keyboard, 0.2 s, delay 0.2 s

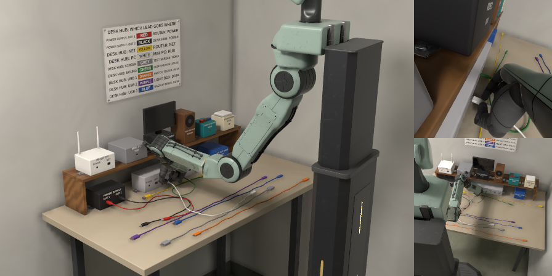R -167 958 2259, -28 94 20, 73 7 68, 0, tips 22 42 129, 24 68 131, 8 55 76, -14 52 67. Base. Camera 1760, 0 32 95, 100 0 0

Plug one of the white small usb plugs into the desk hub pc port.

> a2 w2 x1
